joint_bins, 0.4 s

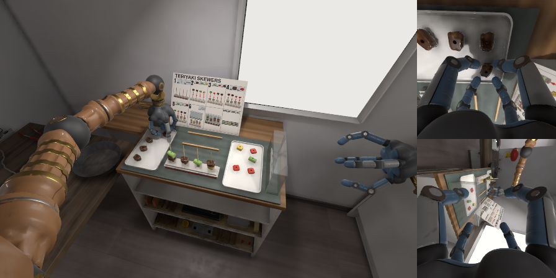R joints 87 50 -67 99 122 -95 -22, 561 -392 260, 12 94 -33, 73 14 67, 112, tips 0 -66 179, 66 0 179, 0 66 178, -66 0 178. L joints 35 76 -88 57 77 -84 -119, 859 342 49, 0 0 -100, 78 63 0, 46, tips 0 33 179, 33 0 178, 1 -33 179, -33 0 179. Torso joints 352. Base. Head 7 45. Camera 118 8 759, 70 9 -71, 12 -99 0

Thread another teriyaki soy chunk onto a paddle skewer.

128 128 128 128 128 128 128 146 128 128 128 128 128 128 128 128 128 128 128 128 127 124 127 125 126 131 124 61 128 128 128 128 128 128 128 128 128 128 128 128 128 128 128 128 128 128
